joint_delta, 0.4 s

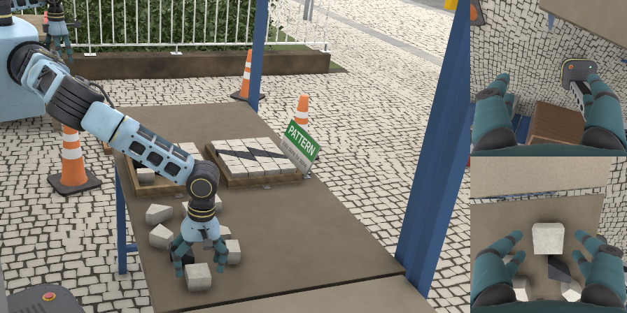R joints 59 103 -95 68 -68 61 -17, 226 -706 899, 0 1 -100, -91 41 0, 77, tips 19 -46 131, 19 47 131, -19 47 131, -19 -47 131. L joints 107 95 -93 121 -84 102 -63, 352 404 1090, 0 0 -100, 0 -100 0, 112, tips 19 66 131, 19 -66 131, -19 -66 131, -19 66 131. Torso joints 754. Base. Camera -347 -1484 1646, 58 69 -44, 78 -62 7

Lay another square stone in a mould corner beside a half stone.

R499501501505497498505501t500500500i500500500m500500500r500500500 B500500500
